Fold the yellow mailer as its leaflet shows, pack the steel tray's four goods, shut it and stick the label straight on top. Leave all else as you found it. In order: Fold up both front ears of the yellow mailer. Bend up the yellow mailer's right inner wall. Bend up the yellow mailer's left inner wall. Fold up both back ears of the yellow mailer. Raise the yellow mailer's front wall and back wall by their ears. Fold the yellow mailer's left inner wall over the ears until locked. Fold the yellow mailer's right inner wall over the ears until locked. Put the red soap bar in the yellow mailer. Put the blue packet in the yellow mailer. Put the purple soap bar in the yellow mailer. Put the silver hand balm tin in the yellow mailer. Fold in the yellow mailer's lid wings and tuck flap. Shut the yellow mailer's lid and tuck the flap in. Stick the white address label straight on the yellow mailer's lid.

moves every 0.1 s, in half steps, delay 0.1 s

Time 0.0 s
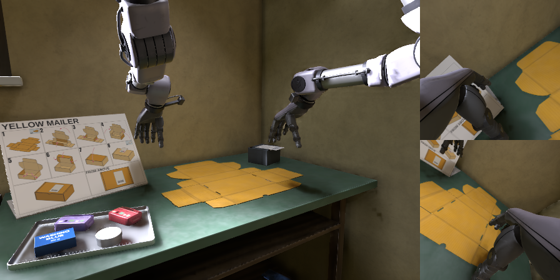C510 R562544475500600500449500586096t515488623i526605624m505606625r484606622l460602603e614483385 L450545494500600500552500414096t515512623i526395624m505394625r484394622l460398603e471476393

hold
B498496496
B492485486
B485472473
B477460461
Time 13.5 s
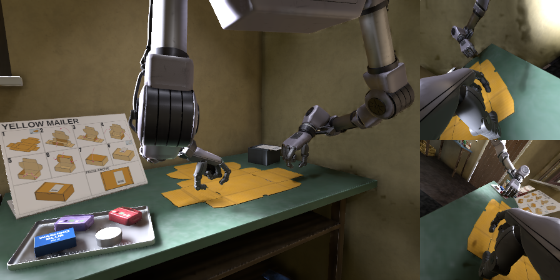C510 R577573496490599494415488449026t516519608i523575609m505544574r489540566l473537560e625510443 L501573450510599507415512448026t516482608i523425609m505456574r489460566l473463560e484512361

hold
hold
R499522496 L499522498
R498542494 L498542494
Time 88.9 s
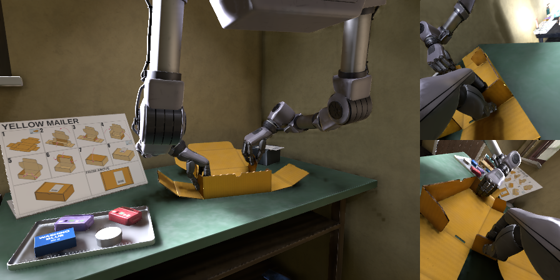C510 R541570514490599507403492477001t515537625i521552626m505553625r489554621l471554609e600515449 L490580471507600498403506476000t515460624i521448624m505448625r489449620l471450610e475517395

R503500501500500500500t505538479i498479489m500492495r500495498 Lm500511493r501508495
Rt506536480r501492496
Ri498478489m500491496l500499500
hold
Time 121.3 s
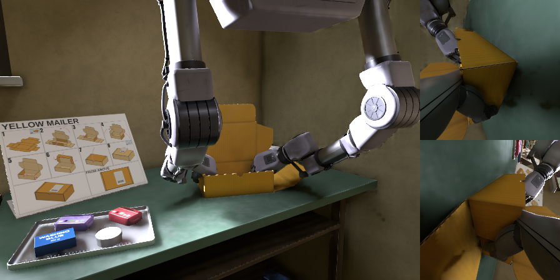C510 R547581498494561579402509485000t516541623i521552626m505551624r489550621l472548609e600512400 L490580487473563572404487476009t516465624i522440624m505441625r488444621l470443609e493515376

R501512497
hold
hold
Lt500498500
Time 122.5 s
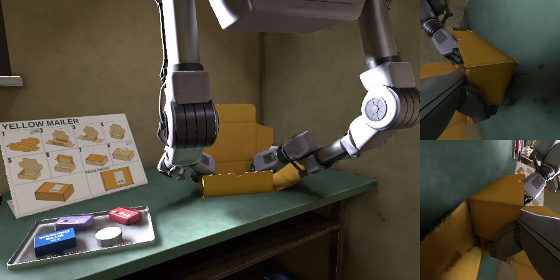C510 R546581498495562578402510486000t516541623i521553626m505551624r489550621l472548609e600513400 L489580488472566570404484477009t515464624i522439626m505440625r488443622l470443609e492516377

Lm500502499r500502499
Lt500498499r500503499
Rt504533481i498477488m500492496 L506504494504498499500t501492497i500504499m500503499
R503508497t503531484i498478490m500493497r500497499 L506504492498498494500t502482493i499508497m500505498r500504499
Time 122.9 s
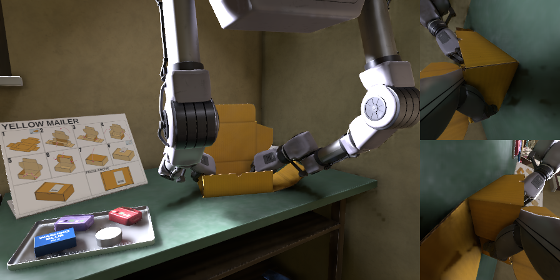C510 R546581498494562578402509485000t516541623i521553626m505551624r489550621l472548609e600513400 L490579488474564572404487477008t515464624i522440625m505441625r488443622l470444609e492516377

R505510496t503529485i498480491m500494497 L506504494498498494500t503475489i499512495m500507497r500505498
Rt503528486 Li499511496
Rt503527487i498481491 Lt504475489r500505498l500501500
Rt503526487
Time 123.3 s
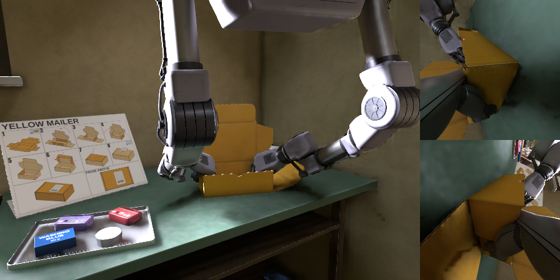C510 R547581498494562578402509485000t516540623i521553626m505552624r489550621l472548609e600512400 L490579487475566571403489476004t515462623i521443624m505443624r488444622l470444609e492516377

Rm500495497
Rt503526488i499482492
hold
Rt502525488i499483492 L505508496t503480492i500506498m500504499r500504498
L508514497t503484494i500504498m500503499
L509518497t502487495i500503499m500502499r500503499
R504508499 L509522497t502489496r500501500
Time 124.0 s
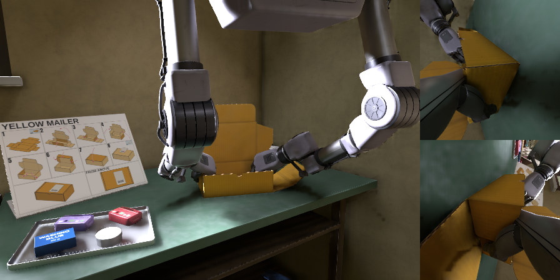C510 R547581498494562578402509485000t516540623i521552626m505552624r489550621l472548609e600512400 L490580487475566571403489476005t515463624i521443624m505443624r488444621l470445609e492516377

L509522497t502490497i500502500m500501500
L508522497t502491498i500501500
L508522497t502492498
L508522497m500501500
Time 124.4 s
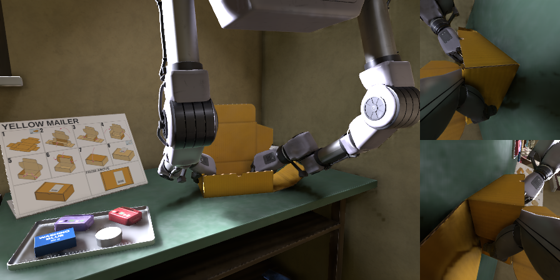C510 R546581498494562578402509485000t516540623i521552626m505552624r489550621l472548609e600512400 L490581487476568569403490476006t513464624i521443624m505443624r488444622l470445609e492516378

L508524497t502492498
L508524497i500501500m500500499
L508526497t502493498
L508528497
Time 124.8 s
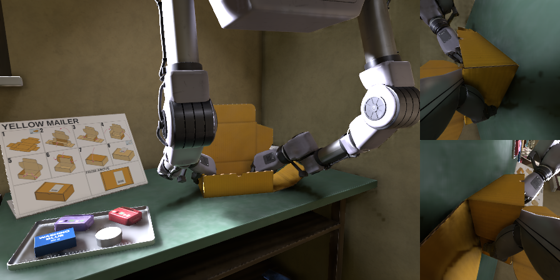C510 R546581498494562578402509485000t516540623i521552626m505552624r489550621l472548609e600512400 L490581487475569568403488477007t513465624i521443624m505443625r488444622l470445609e492516378

L508528497i500500499
L508530497
Lm500500501
L509530495i500501500
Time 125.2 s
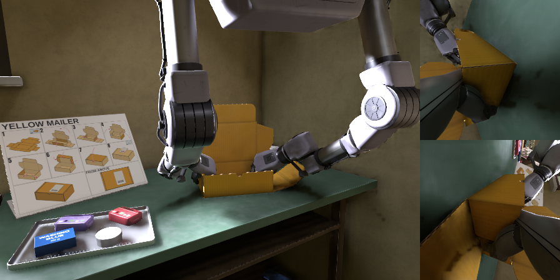C510 R547581498494562578402509485000t516540623i521552626m505551624r489550621l472548609e600512400 L490581487475568569403486478007t514464624i521442624m505442624r488444621l470445609e491516378

hold
hold
R505504496499498503500t501513495i499491497m500498499r500499499 L508522493
R505502496496498506500t501500500i500499500m500499500r500499500l500500501 L508512493
R505500496494500508500t500499500i500501500m500501500r500501500l500501500
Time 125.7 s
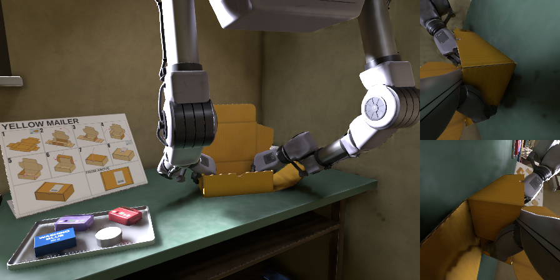C510 R547581498494563578401509485000t516540623i521553626m505552624r489550621l472548609e600513400 L490581488475568569403486478007t514464624i521441625m505442625r488444622l470445609e491516379

R505498496494500508500 L509510495
R508496497494498508500t500501500i500501500m500501500r500501500l500499499
R507490495494498506500l500500499
R506474492491500503500t500499499i500504500m500503500r500503500l500501499
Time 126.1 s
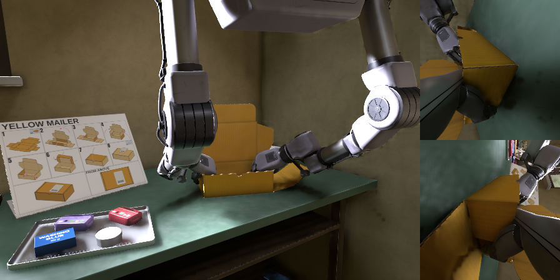C510 R547581498490566575401503484002t516537624i521554626m505553624r489551621l471550609e603513401 L490581487476569568403489476007t514464624i521442625m505442625r488443622l470445609e491516378

R505458485485500501500t500494499i501510500m500508500r499509500l498511501
R512440481475498502500t500489499i501513500m500511501r499510500l496517500
R520430478467498503500t499498500i500502499m500503501r500504500l498509500
R527436482463498505500t499498501i500500499m500502501r500504500l499505500
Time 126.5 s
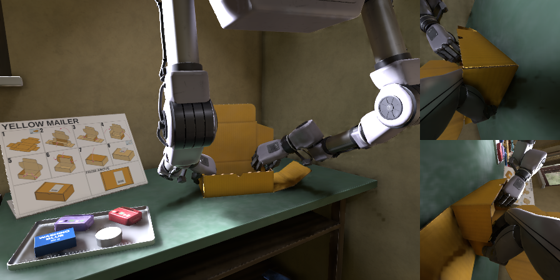C510 R548572495488573567401499484015t516531623i522562626m505560624r488559621l469559610e610511401 L490581487476569568403489476007t514464624i521442625m505442625r488443622l470445609e491516378

R531452485462498507500t500499501i500501499m500503500r500504500l499503500
R535464492461496510500t500498501i500503500m500504500
R540470494461496510500r500503500l500502500
R544476499464496506500
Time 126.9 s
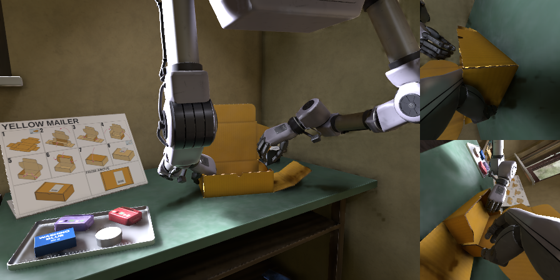C510 R554561491483588544402489484021t515528624i522564625m505564625r488564621l468566609e625509409 L490581487476569568403489476007t514464624i521442625m505442625r488443622l470445609e491516378

R551480501463496505500t500501500
R558486507462494501500
R567492510461492499500
R580498516465494502500
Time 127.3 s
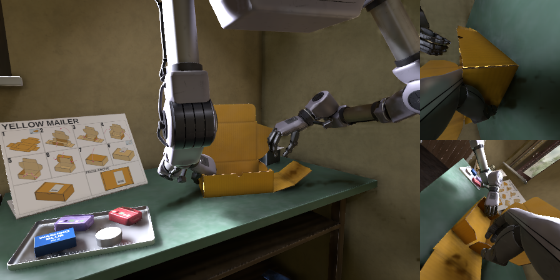C510 R564557490479596518403481484021t515529625i522565625m505565625r488565621l468566609e636505421 L490581487476569568403489476007t514464624i521442625m505442625r488443622l470445609e491516378

R591502517470494504500
R588506515481496507500
R572510513494498506500
R544510504499500504500
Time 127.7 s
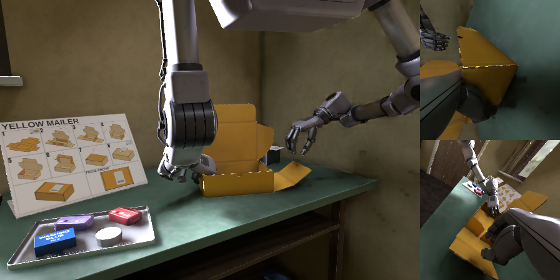C510 R581556494475597496405475485021t515529625i522565625m505565625r488565621l468566609e645499432 L490581487476569568403489476007t514464624i521442625m505442625r488443622l470445609e491516378

R519506500
hold
hold
hold
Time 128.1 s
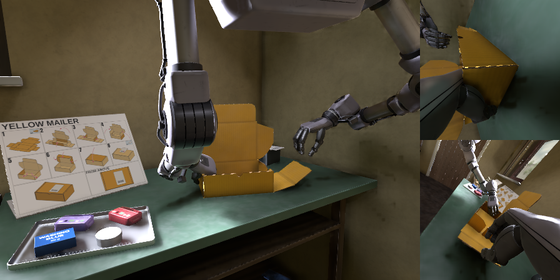C510 R587557494473596496405472485021t515529625i522565625m505565625r488565621l468566609e647497432 L490581487476569568403489476007t514464624i521442625m505442625r488443622l470445609e491516378

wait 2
R501502496
R502502493
R502502495498500501500
hold
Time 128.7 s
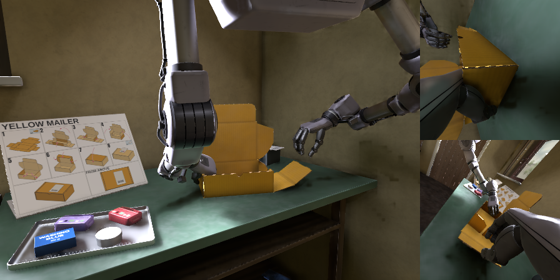C510 R587558494473596496405473485021t515529625i522565625m505565625r488565621l468566609e647497432 L490581487476569568403489476007t514464624i521442625m505442625r488443622l470445609e491516378

hold
R522526501499500504500
R537554504499502509500
R533578503497502516500
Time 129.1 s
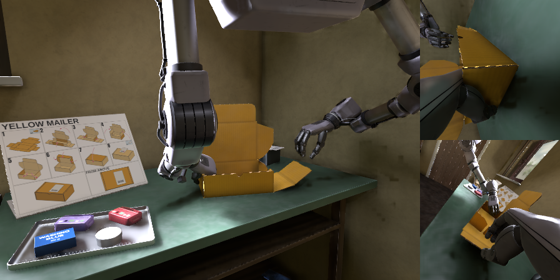C510 R589561494470595495406470485021t515529625i522565625m505565625r488565621l468566609e647497432 L490581487476569568403489476007t514464624i521442625m505442625r488443622l470445609e491516378

R513586502497502522500t500498500i500501500m500501500r500501500l500501500
R479564495495500527500t500497500i500503500m500503500r500502500l500502500
R451532488495500527500t500499500i500501500m500502500r500501500l500501500
R436510487496500525500t500496500i501505501m500508502r500504500l499504500
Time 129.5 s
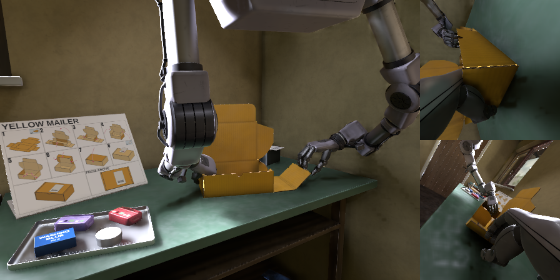C510 R589575495453588493413453487020t515527625i522564625m505561623r488566621l468567609e636505437 L491581487476569568403490476007t514464624i521442624m505442625r488443622l470445609e491516378

R426504484498500518500t500499500i501507501r500504501l500501500
R424494482497500510500t500496500i501508501m500515505r499506501l499504500
R435480485498500505500t500499500i500501500m500505502r500501500l500501500
R448468491t500496500i500503500m500507501r500504500l499504500
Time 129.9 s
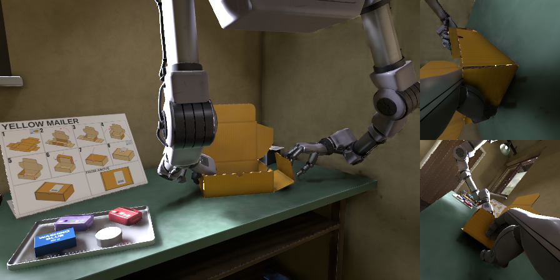C510 R574573492442581492420441488032t515524625i523571626m505572626r487570622l467570609e627509436 L490581487476569568403490476007t514464624i521442624m505442625r488443622l470445609e491516378

R445470490t500499500i500500499m500504501r500501500l500501500
R443474488t500496500i500504500m500507501r500504500l499504500
R440478487499500498500t500499500i500502500m500505501r500501500l500501500
R438484488500500489500t500496500i500504500m500508500r500504500l499504500
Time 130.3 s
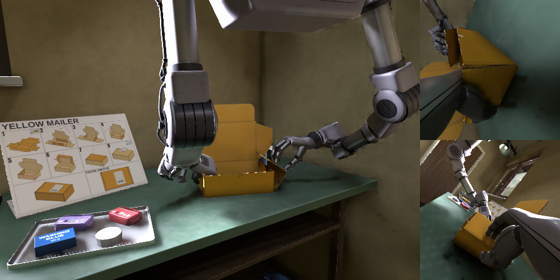C510 R563566491442581492420441488037t515521625i523572625m505575626r487573622l466573609e624511431 L490581487476569568403490476007t514464624i521442624m505442625r488443622l470445609e491516378

R436486487502500480500t500499500i500501500m500504500r500501500l500501500
R445494490504500475500t500495500i500504500m500505500r500504500l499504500
R457504494505500473500t500500499i500499500m500500501r500499500l500499500
R469514496504500475500m500497500r500499500l500499500
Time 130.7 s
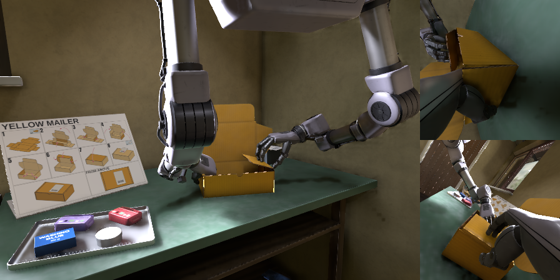C510 R551564489454589493412454487044t515518625i523575625m505581626r487576622l466577610e619513427 L490581487476569568403489476007t514464624i521442624m505442625r488443622l470445609e491516378

R478518497503500480500t500502500i500499500m500494499
R489514498502500487500m500495499
R497506499
Rm500499500r500499500l500499500
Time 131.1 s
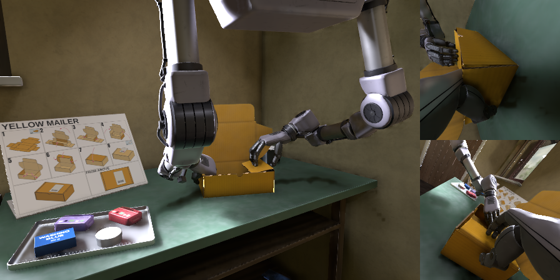C510 R546567489466594495407466486040t515519624i523574625m505576625r487574622l466575609e614515427 L490581487476569568403489476007t514464624i521442624m505442625r488443622l470445609e492516378

Rt500505499i500498500r500495500l501496500
Rt501507499i500497500m500498500
Rl501497500
Rt501507499i500496499m500497499r500498500l500498500
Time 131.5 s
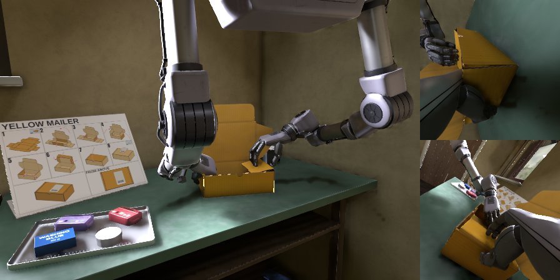C510 R546567489466594495407466486039t515521624i523573625m505576625r487570622l467571609e614515427 L490581487476569568403490476007t514464624i521442624m505442625r488443622l470445609e491516378

Rt500505499l500498500
Rt500504500i500498500m500498500
Ri500499500
R501502497
R500506500506500492500t500507499i500498500
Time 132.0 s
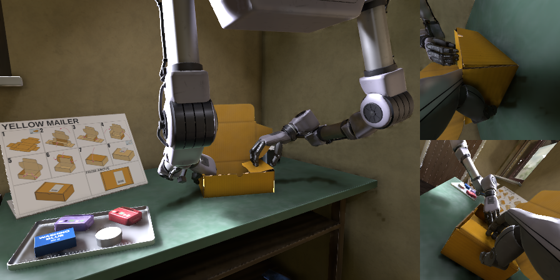C510 R547567489466594495407466486037t515521624i523572625m505574625r487569622l467569609e614515427 L490581487476569568403490476007t514464624i521442624m505442625r488443622l470445609e491516378

R499510503511502483500t500508499i500497500m500498500r500499500l500499500
R499514504518504479500i500496500m500497500r500498500l500498500
R500518506526504478500r500498500
R501518508531506480500t500506499i500495500m500498500r500498500l500498500
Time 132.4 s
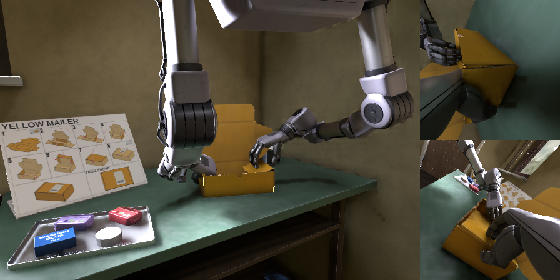C510 R547569490475597503404476485032t515524624i523571625m505572625r487568622l467569610e613515425 L490581487476569568403490476007t514464624i521442624m505442625r488443622l470445609e491516378

R502518506534506482500i500495499m500498499r500498500l500498500
R503516503535504485500t500505499i500495499m500498499r500498500l501498500
R503516503536504489500i500495499m500498500r500498500l500498500
R505516502536504494500t500506499m500498500
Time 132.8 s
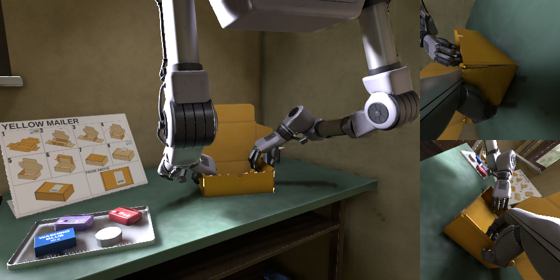C510 R547572493489596527401493485026t515527624i522568625m505570624r488565622l468566610e612514418 L490581487476569568403490476007t514464624i521442624m505442625r488443622l470445609e491516378

R504516501536504494500t500505499i500495499l500499500
R506518500536502494500t500506499i500494499m500498500r500499500l500499500
R504518499538502493500t500506499i499492499m500498500r500498500l500498500
R506520498538502493500t500506498i499491498m500498499
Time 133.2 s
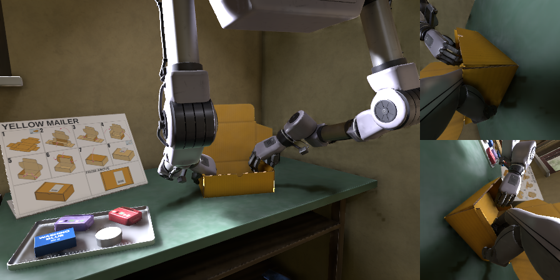C510 R547575494494586551401501487021t515531623i522567625m505568625r488564622l468565609e610513408 L490581487476569568403489476007t514464624i521442624m505442625r488443622l470445609e492516378

R504522499536502494500t501506498m500498499
R504520499526502495500t501508498i499490498
R504516499518502496500i499489497m500499500
R503514497513504495500t502510497m500499500
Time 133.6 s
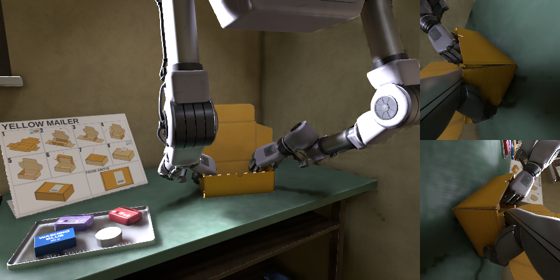C510 R547577495498571571401507490019t514532623i522567625m505565624r488562622l469563609e605512399 L490581487475569568404489476007t514464624i521442624m505442625r488443622l470445609e492516378

R503514497509504495500t502511497i499488497
R505512496t502512496i499488497m500499500
R509510497t503513496i499487497m500498500
Rt503514495i499487496m500498499
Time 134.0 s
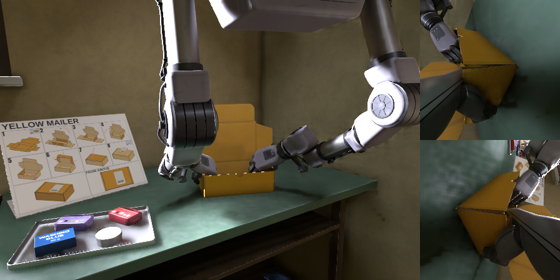C510 R548578495501566575401510492018t514533623i522567625m505565624r488562622l469563609e602511397 L491581487475569568404489476007t514464624i521442624m505442625r488443622l470445609e492516378

R508508497i499486496m500497499
R506508498499502498500t503514496i499485496
Rt503515495i499484495m500497499
Rt504516495m500496499
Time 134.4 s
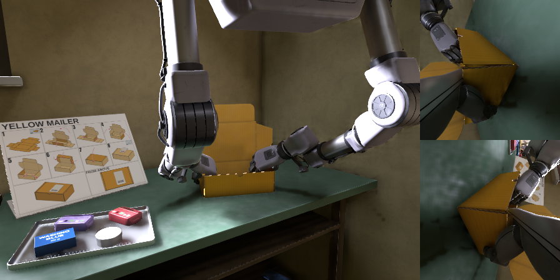C510 R548578495501566575401510493016t514534622i522567625m505564624r488562622l469563609e602511397 L491581487475569568404489476007t514464624i521442624m505442625r488443622l470445609e492516378

Rt504517494i499483495
hold
R509508497t504518493i499482494m500495498
R512508498t505519492
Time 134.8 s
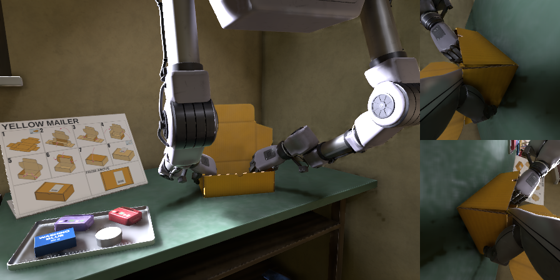C510 R548578495501566575401510493015t514535622i522566625m505564624r488562622l469563609e602511397 L491581487475569568404489476007t514464624i521442624m505442625r488443622l470445609e492516378

R512508498499500498500
Rt505520492i498480493m500494497 Lr500502499
hold
R509508497499500498500t505521492i498479493m500493497
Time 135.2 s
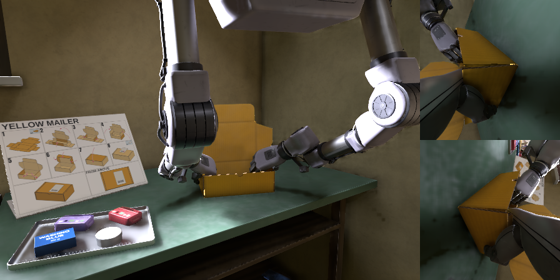C510 R548578495501566575401510493014t514537622i522567625m505564624r488562622l469563609e602511397 L490581487475569568404489476007t514464624i521441625m505442625r488443622l470445609e492516378

Rt505521491i498478492m500492497 Lr500501499
Rt506522490
hold
Rt506524489i498477491m500491496 Lr500501500
Rt506522490i498480493m500493497
R505512496t505516494i499484495m500495498
R501518496t504508497i499488497m500497499
